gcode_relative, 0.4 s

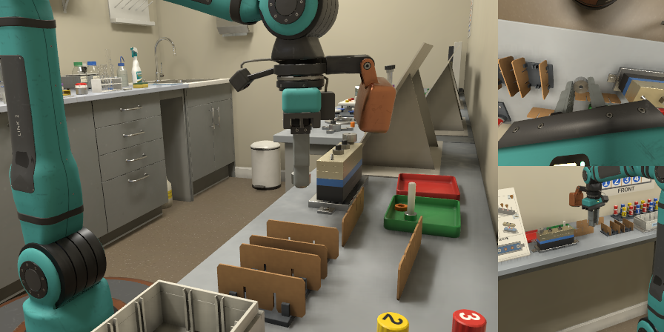R 565 189 86, 0 0 -100, -68 74 0, 26. Camera 952 -253 244, -73 65 -24, 67 74 -4

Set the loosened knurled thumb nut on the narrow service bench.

G91 G1 X2.4 Y-4.6 Z-47.2 A0.1 B0.2 C-4.3 S20.1
